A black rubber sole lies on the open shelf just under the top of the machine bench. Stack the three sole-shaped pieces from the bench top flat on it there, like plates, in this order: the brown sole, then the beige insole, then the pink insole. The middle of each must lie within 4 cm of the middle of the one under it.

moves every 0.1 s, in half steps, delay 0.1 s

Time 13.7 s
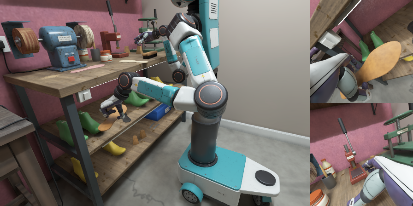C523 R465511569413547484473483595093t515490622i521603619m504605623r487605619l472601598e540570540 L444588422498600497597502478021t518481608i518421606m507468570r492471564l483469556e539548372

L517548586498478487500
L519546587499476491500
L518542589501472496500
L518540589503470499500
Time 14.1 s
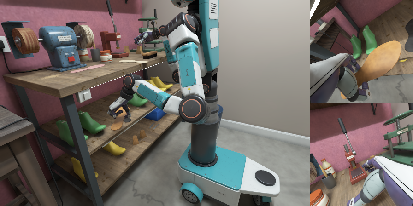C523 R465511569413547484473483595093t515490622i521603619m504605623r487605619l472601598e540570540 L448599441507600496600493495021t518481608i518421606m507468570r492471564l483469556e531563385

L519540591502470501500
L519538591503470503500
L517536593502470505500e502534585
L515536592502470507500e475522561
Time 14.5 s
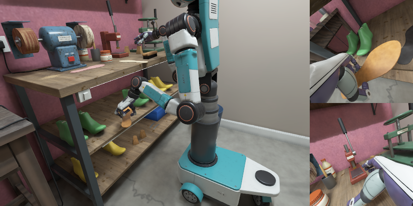C523 R465511569413547484473483595093t515490622i521603619m504605623r487605619l472601598e540570540 L452607462507600500598494519021t518481608i518421606m507468570r492471564l483469556e532575408

L513534591502472507500e453518549
L512534593501474504500e442514552
L508534594501476504500e449512569
L505532590499478504500e474512586
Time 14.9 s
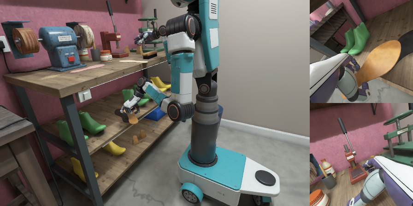C523 R465511569413547484473483595093t515490622i521603619m504605623r487605619l472601598e540570540 L455615482502600501592498539021t518481608i518421606m507468570r492471564l483469556e523580421

L503528577499484502500e490508585
L500520561500490500500
L501510534500494500500
hold
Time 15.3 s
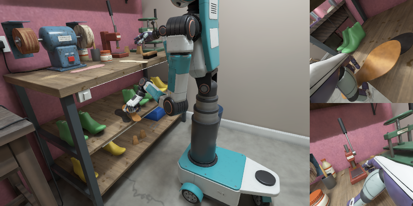C523 R465511569413547484473483595093t515490622i521603619m504605623r487605619l472601598e540570540 L455621498500600500587500549021t518481608i518421606m507468570r492471564l483469556e519581438

hold
hold
hold
hold
L465506522
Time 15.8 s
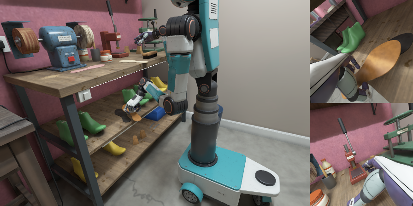C523 R465511569413547483473483595093t515490622i521603619m504605623r487605619l472601598e540570540 L455621498500600500587500550021t518481608i518421606m507468570r492471564l483469556e519581440

L432512544
L428512549
L441510541
L453510532e459488534
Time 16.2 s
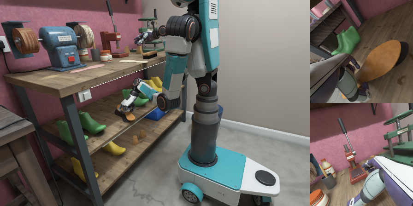C523 R465511569413547484473483595093t515490622i521603619m504605623r487605619l472601598e540570540 L442624507500600500587500550021t518481608i518421606m507468570r492471564l483469556e511580449

L464512526t500477490e466488524
L475512517e474492514
L486512510e479494505
L495516502e484496497
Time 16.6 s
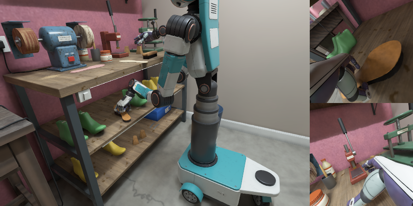C523 R465511569413547484473483595093t515490622i521603619m504605623r487605619l472601598e540570540 L435627512500600500587500550021t517480608i518421606m507468570r492471564l483469556e504577455

L498518499e487498495
L501518498e492500497
L500516500500500500500
L502510501
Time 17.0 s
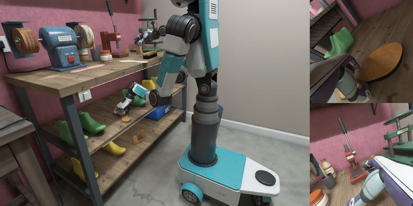C523 R465511569413547483473483595093t515490622i521603619m504605623r487605619l472601598e540570540 L435631512500600500587500550021t517480608i518421606m507468570r492471564l483469556e501577454

L502508501
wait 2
L503504499t501482493i502518493
L503500499t500494498i500507498
L503496499t500501500i500500501
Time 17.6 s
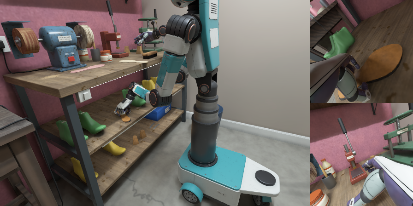C523 R465511569413547483473483595093t515490622i521603619m504605623r487605619l472601598e540570540 L435632512500600500587500550021t517480608i517421606m507468570r492471564l483469556e501577454

L501492498
L500482500i500499502
L504470499t500501501i500498502m500500501r500500501l500500501
L524460485t499507503i499495507m500499508r499499505l500500502
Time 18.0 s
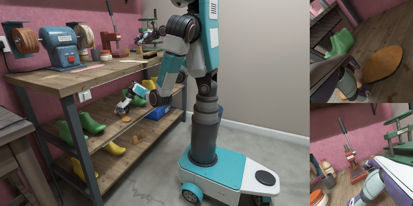C523 R465511569413547483473483595093t515490622i521603619m504605623r487605619l472601598e540570540 L435629512500600500587500550022t517481608i517421607m507468570r493471564l483469556e501577454

L544458471t499510508i499492511m500499511r499500506l500500508
L557472463t499508506i499496508m500497512r499501507l500500508
L561488460i499497502m500497509r500499508l500499509
L563496458t499501501i499500499r500498506l500499505e538510450
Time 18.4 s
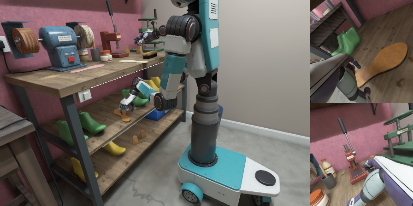C523 R465511569413547483473483595093t515490622i521603619m504605623r487605619l472601598e540570540 L445622505500600500587500549036t516491615i516414617m507466582r492471572l482470564e507579447

L560496461m500498503r500498505l500498504
L536498474l500499502
Ll500499503
L500500500
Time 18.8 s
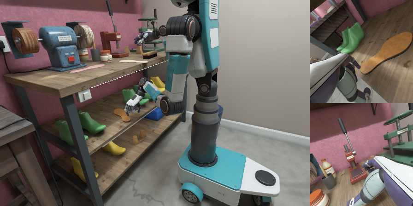C523 R465511569413547483473483595093t515490622i521603619m504605623r487605619l472601598e540570540 L455621499500600500587500549038t515491615i515414616m507464586r492469578l482468569e515581438

hold
hold
Ri499500500m500494501r500499500
Ri497500500m500474499r500482503l500494503
Ri495500500m501447484r501452496l501474507
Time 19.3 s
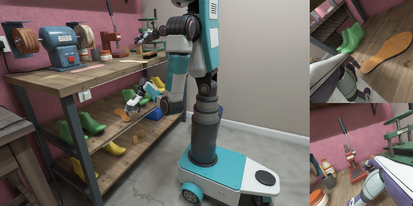C523 R465511569413547483473483595093t515490622i521603619m504601624r487604620l472601599e540570540 L455621499500600500587500550038t515491615i515414616m507463586r492469578l482468570e515581438

Rm502443468r502438475l507445495
Ri497500500m502460467r503449462l509442475
Rr503473464l507460467
Rm501495490r501491484l503486478
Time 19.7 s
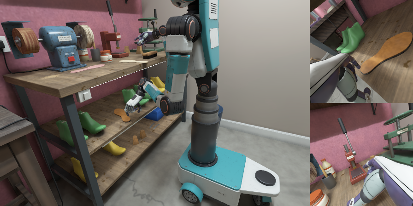C523 R465511569413547484473483595066t515490622i516603619m506539593r490536593l479541589e540570540 L455621499500600500587500550038t515491615i515414616m507463586r492469578l482468570e515581438

Rr501498496l503496490
R499500497502500501500t500502500i500499501r500499495l502499495 L499496496499500502500
R491502489509498503500t500505500i500496501e522508510 L494484475501500511500
R481504476519496507500t500508500i500493502e541512527 L488472449504500520500
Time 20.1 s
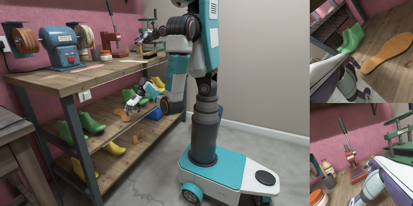C523 R465511568413547484473481594063t515491622i515603619m506537587r491532580l482533571e541571540 L454621498499600500587501550038t515491615i515414616m507463586r492469578l482468570e515581438

R476506466527494507500t500510500i500491503e555512542 L486462425504500525500
R471510460533490509500t500510499i500493502e558506552 L483456409502498526500
R471510462535488510500t500510493i500493499e548504538 L480458404500496525500
R474508464533488507500t500504498i500494498e533504520 L479462402497496522500
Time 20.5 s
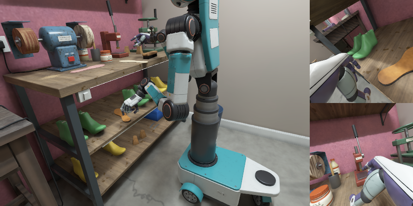C523 R460512562411545489470463588049t515501622i515594621m506537586r491531579l482533570e551572548 L451613484482598502585514550038t515491615i515414616m507463586r492469578l482468570e517579421

R478504465534486505500t500502497i500496496 L480464400493494519500
R479504468535484504500t500503502i500496500 L480468398493492514500
R483506471533482503500t500513501i500487501m500499497r500499496l501499498 L480470400492490510500e503464425
R485502469531482502500t500500498i500499497m500500501r500500499l500500501 L480468400491490507500e497462429
